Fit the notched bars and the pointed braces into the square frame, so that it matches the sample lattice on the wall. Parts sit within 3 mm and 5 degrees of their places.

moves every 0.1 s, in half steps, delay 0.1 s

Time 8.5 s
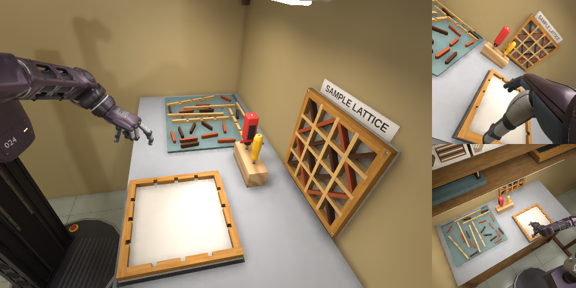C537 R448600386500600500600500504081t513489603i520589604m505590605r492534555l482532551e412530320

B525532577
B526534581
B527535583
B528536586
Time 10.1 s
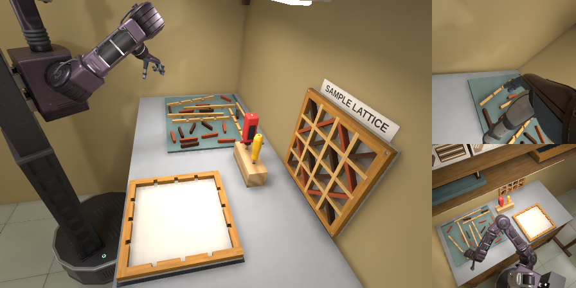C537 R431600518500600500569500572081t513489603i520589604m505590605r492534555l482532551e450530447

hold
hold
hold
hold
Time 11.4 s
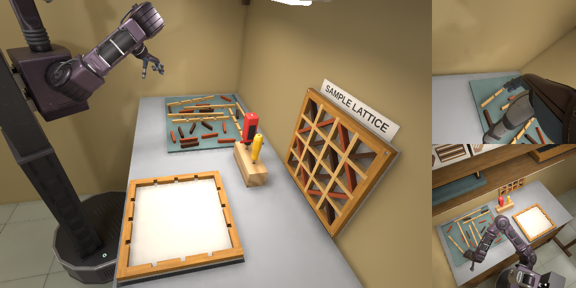C537 R430600518500600500569500572081t513489603i520589604m505590605r492534555l482532551e450531449

E351486
E360487
E382489
E415492
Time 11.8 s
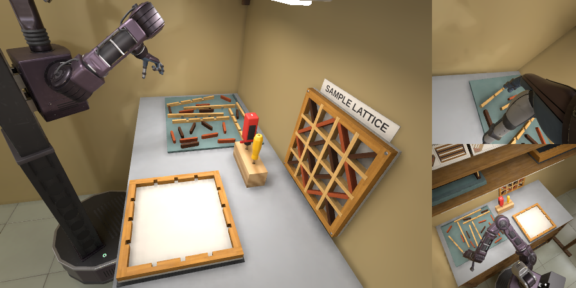C537 R430600518500600500569500572081t513489603i520589604m505590605r492534555l482532551e450531449

hold
hold
hold
hold
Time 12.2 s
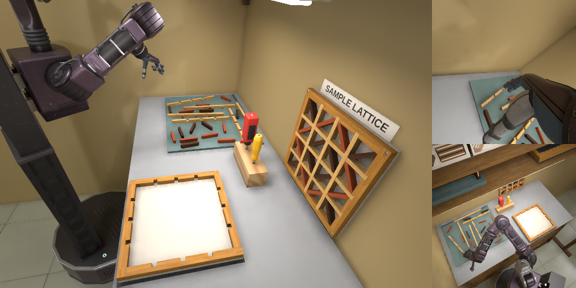C537 R430600518500600500569500572081t513489603i520589604m505590605r492534555l482532551e450531449

hold
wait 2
R504500498t500509501i500488501m500491500
R510500494t500512501i500485501m500488500
R510500494t500514501i500488500m500488500
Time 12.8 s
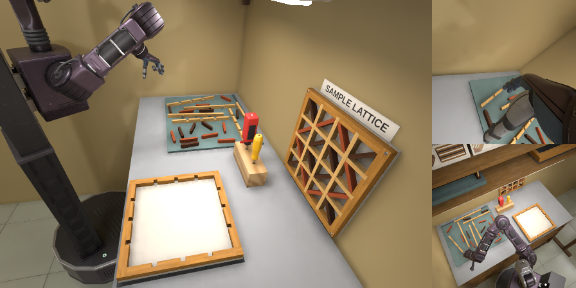C537 R431600518500600500569500572075t513495604i520581606m505584605r492534555l482532551e450531449

Rt500512500i500489500m500488500
Rt500512500i500488500m500488500
Rt500512500i500488500m500488500
Rt500511500i500488500m500488500
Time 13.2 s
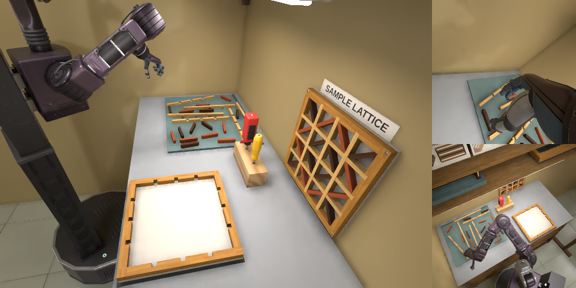C537 R432600517500600500569500572044t513510605i520565606m505569605r492534555l482532551e451531447

Rt500510500i500495500m500489500
Rt500505500i500495500m500495500
R494498502t500504500m500496500
Rt500503499i500497499m500497499
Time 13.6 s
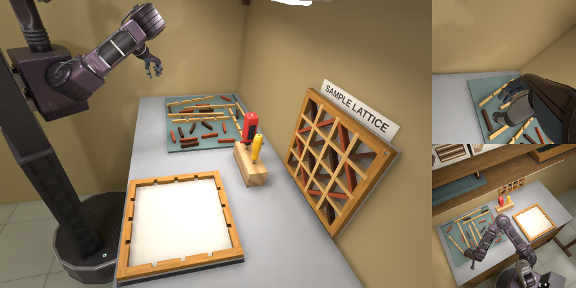C537 R432600517500600500569500572024t513521605i520556606m505557605r492534555l482532551e451531447

Rt501514496i499493498m500492497r500500498l501501498
Rt500505499i500497499m500498499r500500499l501501499
Rt501510497i499495499m500496499r500500498l500501498
Rt499494502i501504501m500504502r500500501l500500501
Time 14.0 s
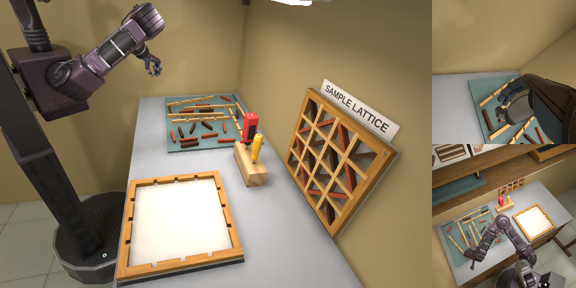C537 R432600518500600500569500572010t513529603i519551604m505552604r492534554l482533549e451531447

hold
R494502498500502504500
R488506498498504510500m500501500
R482510495497506520500e506506496
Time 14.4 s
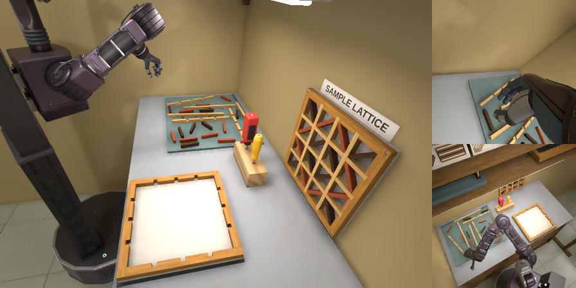C537 R431600517498600500570501572018t512524604i520555605m505555605r492534555l482533550e451531447

R474514495495508528500e506508498
R464516493495512538500e510510494
R456514493495516546500e512516494
R448510495494520554500e516518492
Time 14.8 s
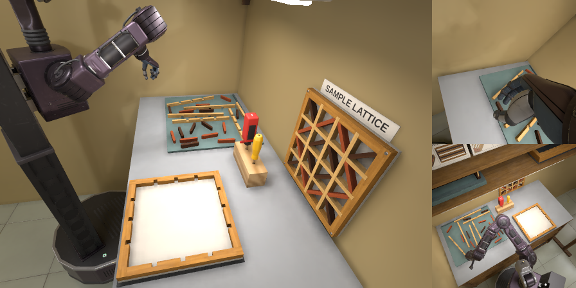C537 R425603516477597498572519567019t512524605i520555605m505555605r492534555l482533550e453533447

R442504498494522562500e518522493
R438496502494528570500e518524491
R436484510496532576500e520528489
R439468518496538582500e522530485
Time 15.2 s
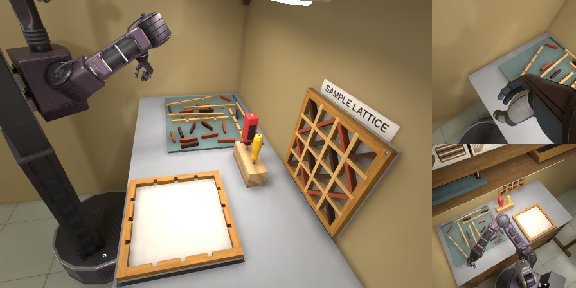C537 R413603516438579502567552553019t512524605i520555605m505555605r492534555l482533550e456536446

R445452528497544588500e522534487
R461440539497550592500e522536485
R479428549497558598500e525540481
R506418560495564600500e525540477
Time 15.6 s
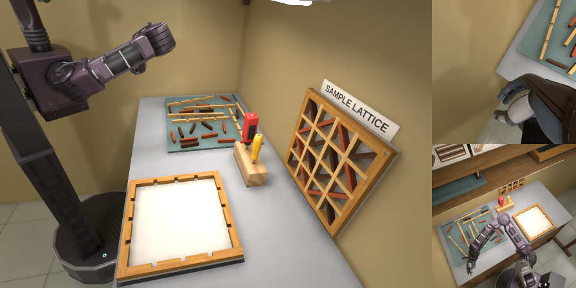C537 R403592523408531525539585535019t512524605i520555605m505555605r492534555l482533550e460542443

R536416567493568600500e523540479
R568422568491574602500e521542479
R600434567489578602500e521544475
R630452560485582602500e519544475
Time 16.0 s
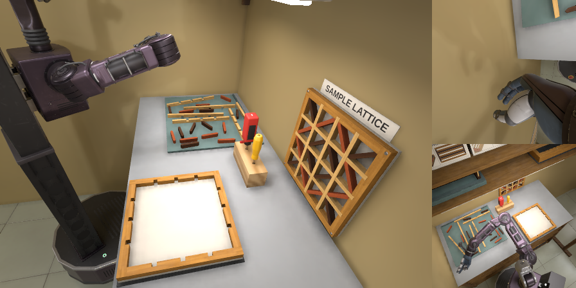C537 R412574537429475566488596523019t512524605i520555605m505555605r492534555l482533550e464550439

R653476548481584601500e517542474
R665504531477586599500
R674534513471586597500
R666560491467580595500
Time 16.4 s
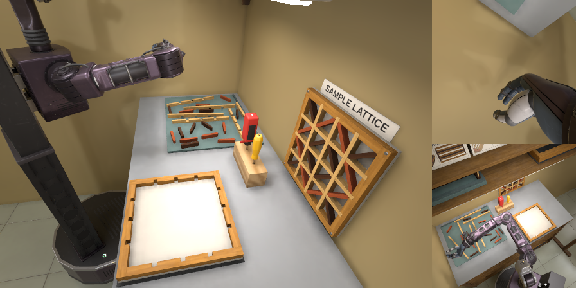C537 R445570546501461592442575532019t512524605i520555605m505555605r492534555l482533550e467558434

R657584471465578595500e511540470
R635602454463574593500e509540470
R610614439459568589500e507536470
R584618426459562589500e505530468
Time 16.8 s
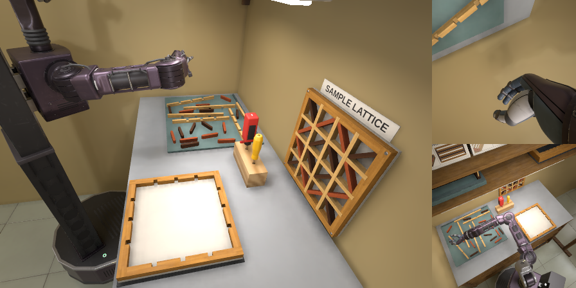C537 R477589540560505580426541553019t512524605i520555605m505555605r492534555l482533550e469565428

R556614420460556585500e505532472
R532608417462550581500e503528472
R516596418464546577500e501522472
R506584418468544575500
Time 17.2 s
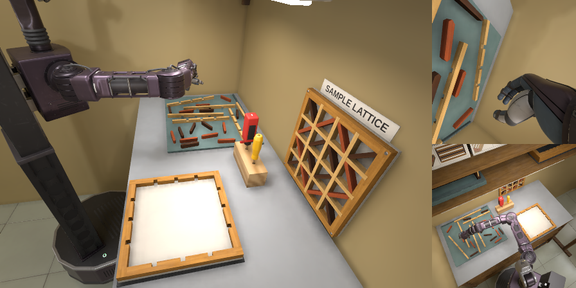C537 R488613523565560546433517572019t512524605i520555605m505555605r492534555l482533550e470571423

R500568420470542573500
R498554422474542569500
R500542428478542565500
R502530436482542558500
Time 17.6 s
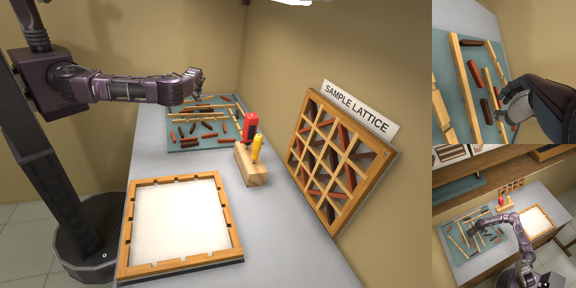C537 R488628506536592516452503588019t512524605i520555605m505555605r492534555l482533550e470575417

R504520446487538548500
R503512456489532540500
R501508466491524530500
R499504478493516520500
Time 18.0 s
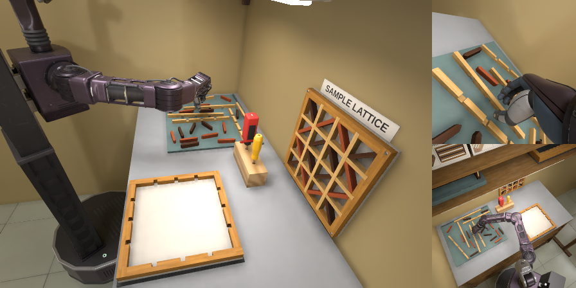C537 R488632495507600502475500597019t512524605i520555605m505555605r492534555l482533550e470577412

R498502488498508510500
hold
R498498500
hold
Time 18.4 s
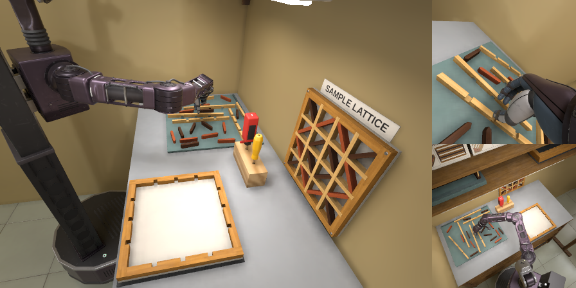C537 R488632493500600500480500598019t512524605i520555605m505555605r492534555l482533550e469577410

hold
R496514500
R494532498
R494546498498500500500
R494546498
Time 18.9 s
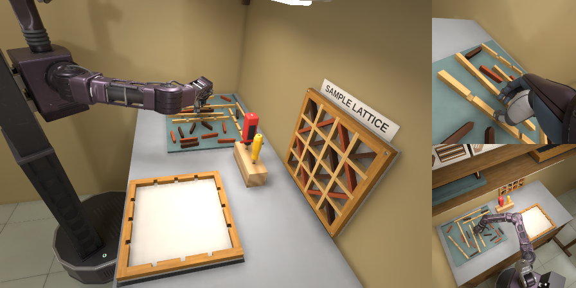C537 R488636493500600500480500598019t512524605i520555605m505555605r492534555l482533550e469579411

R496542498
R498534498
R498526500
R496516502
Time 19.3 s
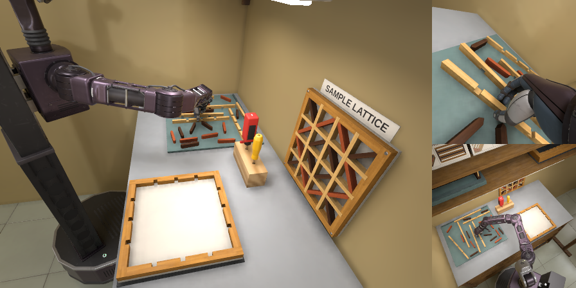C537 R488644492500600499480500598019t512524605i520555605m505555605r492534555l482533550e469582412

R496508502
hold
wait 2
Rt500506500i500496500m500495500
hold
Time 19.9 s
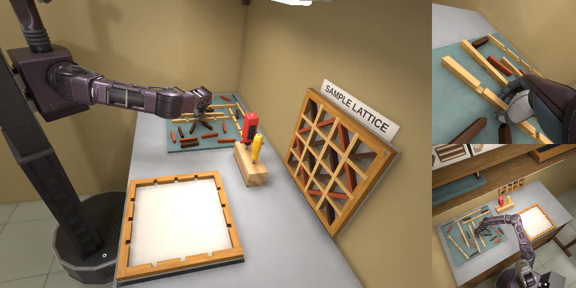C537 R487646492500600499480500598019t512524605i520555605m505555605r492534555l482533550e469584412

Rt500506500i500495500m500495500
Rt500505500i500495500m500495500
Rt500501500i499498500m500499500
Rt501506498i499498499m500498499l500500499
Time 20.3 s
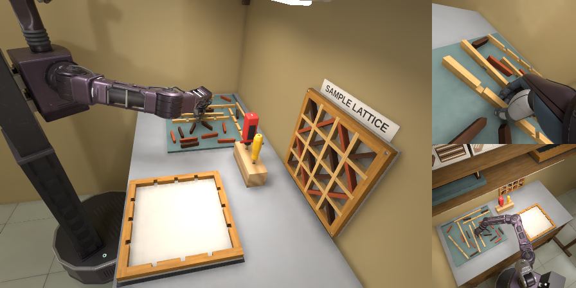C537 R487646492500600500480500598009t512528605i521550606m505550606r492534555l482533550e469584412

Rt501512496i499497498m500496497r500500498l500500498
Rt502514495i499495498m500494497
R498498500r500500498l501500498
Ri499493498m499493497r500500498l501501498
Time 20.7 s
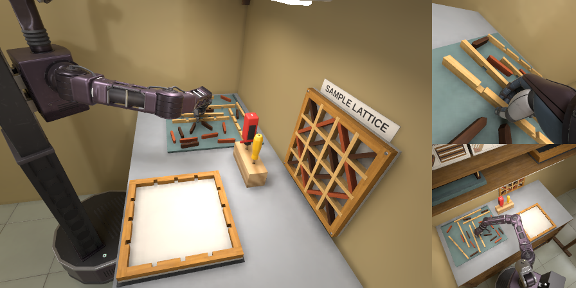C537 R487646492500600499480500598008t512530604i520551605m506550605r492534553l482533548e469584412

Rt501512496r500500498
Rr500500498l500500498
R498492500e500490498
R498478500r500500498l500500498
R498460496
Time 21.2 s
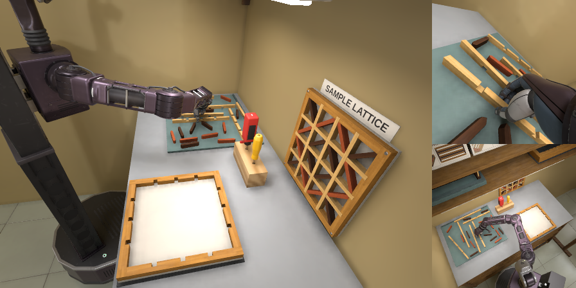C537 R487646492500600499480500598007t512530604i520550605m505550605r492534551l482534546e469583412

R498444490500502498500r500501498l500501498
R499434468504512498500
R502436434508524496500
R505448404514534492500r500501499l500501499
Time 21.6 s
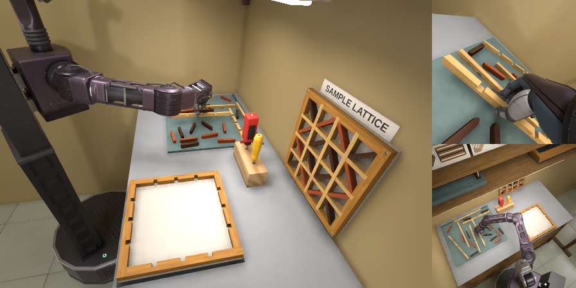C537 R488636490501600500483500598007t512530604i520550605m505550605r492534549l482534544e469578407

R505462388518540491500
R505476384520542489500
R505486384522544489500
R505492384524544489500r500501499
